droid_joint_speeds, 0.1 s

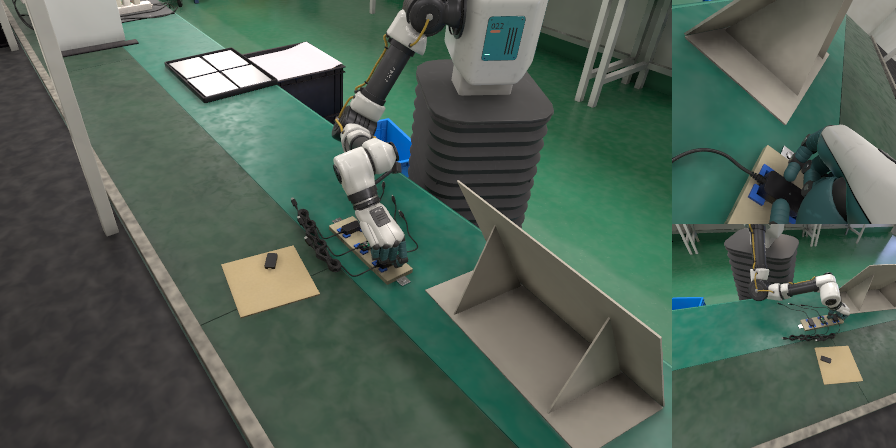R joints 10 31 109 48 -74 -22, 476 -298 16, 3 3 -100, 84 54 4, 11, tips 18 29 106, 18 64 108, 7 45 63, -10 43 56, -22 42 51. Torso joints 281. Base. Camera 1359 -432 810, -79 2 -61, 3 100 -1

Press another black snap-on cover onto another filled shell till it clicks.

[0.03, 0.09, 0.11, 0.05, -0.07, 0.10, 1.00, -0.004, -0.049, 0.031, -0.010, 0.042, 0.038, 0.000, 0.000, 0.000, 0.000, 0.000, 0.000, 0.000, 0.000, 0.000, 0.000, 0.000, 0.000, 0.00]
